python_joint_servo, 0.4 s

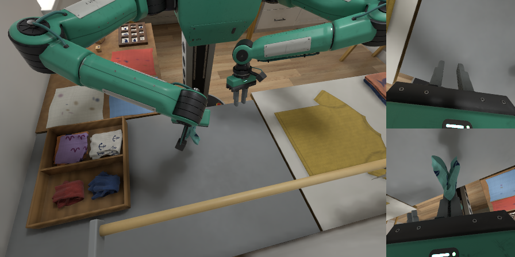R joints 95 46 -104 106 -65 84 -103, 483 -189 187, -40 14 -91, -34 -94 1, 3. L joints 98 17 -117 134 -118 80 -47, 388 48 126, 33 5 -94, 18 -98 1, 26. Torso joints 649. Base. Camera 826 -283 719, -50 15 -85, 24 97 3
right.servo_j([1.661, 0.795, -1.821, 1.855, -1.139, 1.468, -1.805])
right.gripper.move(0.003)
left.servo_j([1.703, 0.291, -2.042, 2.333, -2.066, 1.388, -0.821])
left.gripper.move(0.026)
torso.move(0.649)
base.move(0.000, 0.000, 0.000)

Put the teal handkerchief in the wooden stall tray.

right.servo_j([1.676, 0.955, -1.836, 1.903, -1.138, 1.440, -1.733])
right.gripper.move(0.002)
left.servo_j([1.699, 0.290, -2.046, 2.331, -2.072, 1.387, -0.820])
torso.move(0.651)
